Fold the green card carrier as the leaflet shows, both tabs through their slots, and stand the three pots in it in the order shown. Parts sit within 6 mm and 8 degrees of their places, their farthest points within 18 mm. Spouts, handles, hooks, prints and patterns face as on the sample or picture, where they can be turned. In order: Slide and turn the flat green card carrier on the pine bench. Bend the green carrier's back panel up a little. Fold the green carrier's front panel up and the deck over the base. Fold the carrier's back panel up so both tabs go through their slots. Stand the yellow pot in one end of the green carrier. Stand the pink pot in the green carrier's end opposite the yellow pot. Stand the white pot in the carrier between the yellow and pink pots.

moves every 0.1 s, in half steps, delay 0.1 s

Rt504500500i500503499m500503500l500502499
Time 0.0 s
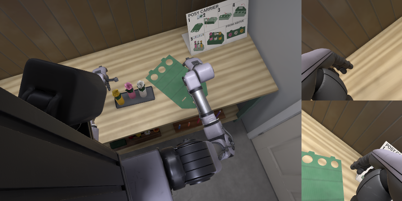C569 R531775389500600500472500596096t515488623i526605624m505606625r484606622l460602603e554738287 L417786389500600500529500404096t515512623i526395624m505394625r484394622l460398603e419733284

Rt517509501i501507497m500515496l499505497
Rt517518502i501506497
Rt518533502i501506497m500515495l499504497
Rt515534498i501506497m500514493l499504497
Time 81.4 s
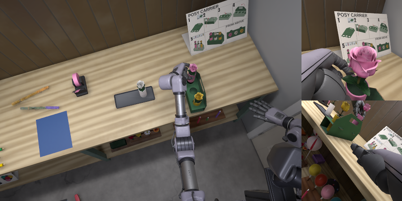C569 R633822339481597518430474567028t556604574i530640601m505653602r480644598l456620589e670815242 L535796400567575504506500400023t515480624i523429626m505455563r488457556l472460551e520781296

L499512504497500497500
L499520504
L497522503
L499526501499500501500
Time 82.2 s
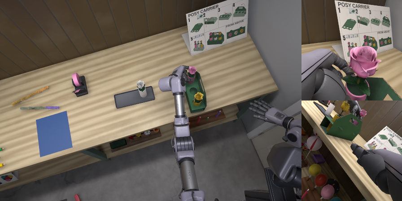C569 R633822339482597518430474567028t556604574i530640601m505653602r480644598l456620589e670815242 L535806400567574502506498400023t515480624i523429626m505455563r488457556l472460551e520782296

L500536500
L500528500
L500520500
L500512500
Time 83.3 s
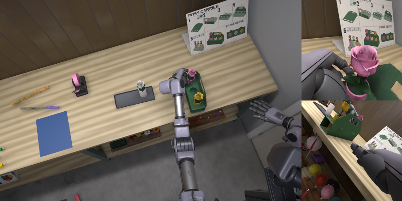C569 R633822339481597518430474567028t556604574i530640601m505653602r480644598l456620589e670815242 L535814401567574503506498400024t515481624i523428626m505455563r488457556l472460551e520783295

Lt500501500i500499500
Lt500501500
Lt500504500i500496500
hold
Lt500502500m500500501
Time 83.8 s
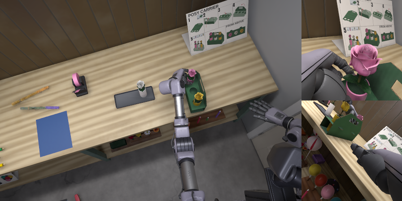C569 R633822339481597518430474567028t556604574i530640601m505653602r480644598l456620589e670815242 L535815400567574503506498400028t515483624i523426626m505455563r488457556l472460551e520783295

Lm500501505r500502505l500501504
L492496500m500500506r500501505l500501505
L479490500m500500506r500500506l500501506
L462480497m500500506r500501506l500501505
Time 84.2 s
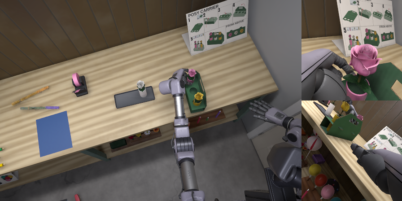C569 R633822339482597518430474567028t556604574i530640601m505653602r480644598l456620589e670815242 L535814400567574503506498400031t515485624i523423626m505456567r488459559l473461554e520783295

L445472495500498500500m500501505l500501504
L440472480500492500500
L445478450500484500500m500500502r500500502
L456488424500476500500r500500501
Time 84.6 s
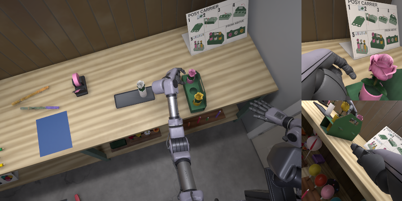C569 R633822339481596518431474567028t556604574i530640601m505653602r480644598l456620589e670815242 L524809399567574505509498400031t515485624i523423626m505457573r489460565l473462559e513784294

L458496413500472500500
L445500420501470499500
L429500435501470499500
L416500447500472500500
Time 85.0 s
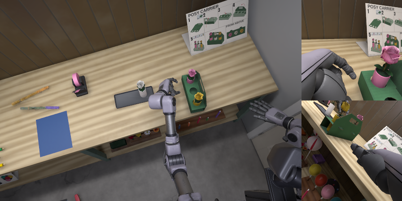C569 R633822339481597518430474567028t556604574i530640601m505653602r480644598l456620589e670815242 L513807382564574519529499404031t515485624i523423626m505456574r489460566l473462559e508802276

L411500452500472500500
L412500454500472500500
L412500454500474500500
L414500454500474500500
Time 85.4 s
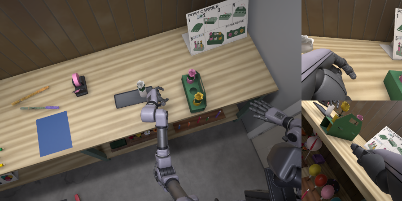C569 R633822339481597518431474567028t556604574i530640601m505653602r480644598l456620589e670815242 L494807372558575533549499413031t515485624i523423626m505456574r489460566l473462559e495807262

L413500456500472500500
L412502463500472500500
L410502480500470500500
L417500505501470501500
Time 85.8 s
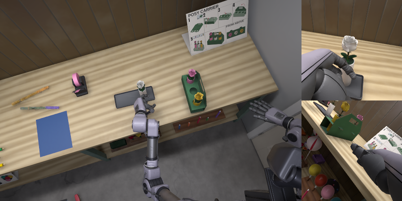C569 R633822339481597518431474567028t556604574i530640601m505653602r480644598l456620589e670815242 L475807363550574544566499425031t515485624i523423626m505456574r489460566l473462559e480805248

L428500534501470501500
L444502544500474500500
L463504537500482500500
L480502522501490501500
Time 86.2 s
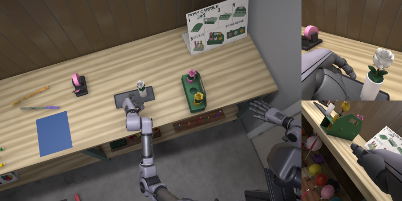C569 R633822339482597518431474567028t556604574i530640601m505653602r480644598l456620589e670815242 L458807368540574554581499441031t515485624i523423626m505456574r489460566l473462559e479803252

hold
hold
hold
L505506510t500501500i500498500
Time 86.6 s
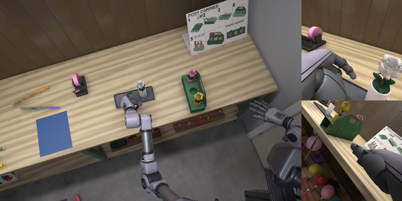C569 R633822339481597518430474567028t556604574i530640601m505653602r480644598l456620589e670815242 L455808370537574556583500444031t515485624i523423626m505456574r489460566l473462559e480802256

L512512519t500503500i500496500
L520516529
L524518536
L524516536
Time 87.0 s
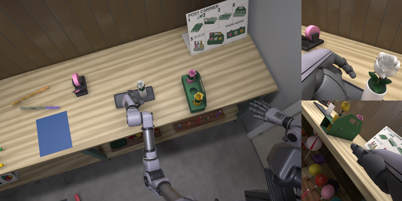C569 R633822339482597518430474567028t556604574i530640601m505653602r480644598l456620589e670815242 L457810374537574556583500444034t515487624i524420626m505456574r489460566l473462559e484803259

L523516534t500501500
L520514529
L515510522
L509504511
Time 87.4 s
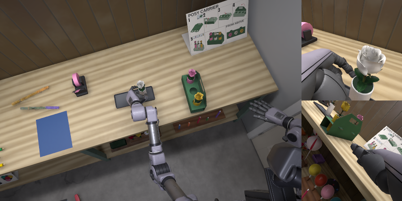C569 R633822339482597518430474567028t556604574i530640601m505653602r480644598l456620589e670815242 L462813382537574556583500444036t515488624i524419626m505456574r489460566l473462559e492803266

hold
L500500500
hold
Lt500499500i500502500
